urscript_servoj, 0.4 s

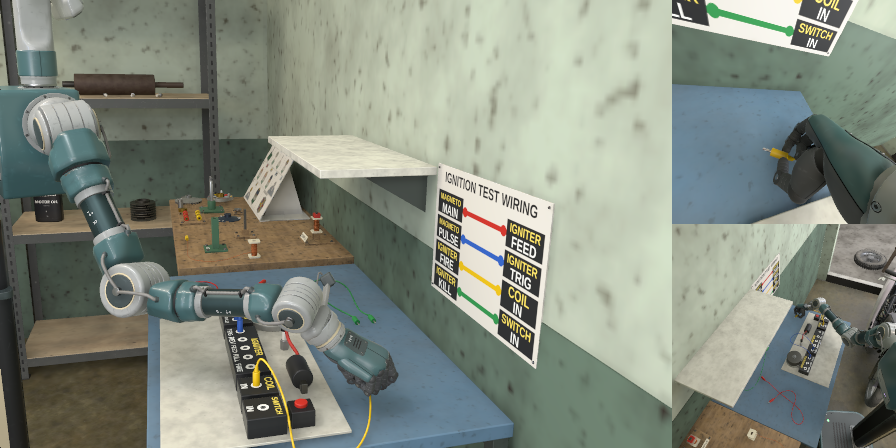R joints 8 33 51 66 35 -59 0, 421 -671 25, 29 19 -94, 60 -80 3, 0, tips 18 35 106, 19 57 108, 7 43 65, -10 41 58, -21 41 52. Torso joints 755. Base. Camera -232 -1448 584, 57 78 -25, 81 -59 2
servoj([0.1350, 0.5770, 0.8851, 1.1523, 0.6033, -1.0250, -0.0057])
rq_move(255)
set_thumb([0.018, 0.035, 0.106])
set_index([0.019, 0.057, 0.108])
set_middle([0.007, 0.043, 0.065])
set_ring([-0.010, 0.041, 0.058])
set_little([-0.021, 0.041, 0.052])
set_torso([0.755])
set_base([0.000, 0.000, 0.0000])

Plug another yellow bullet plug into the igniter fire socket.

servoj([0.0986, 0.5074, 0.7649, 1.5164, 0.3011, -1.1506, 0.1594])
set_thumb([0.019, 0.046, 0.100])
set_index([0.021, 0.047, 0.102])
set_middle([0.007, 0.044, 0.063])
set_ring([-0.011, 0.043, 0.056])
set_base([0.000, 0.000, 0.0001])
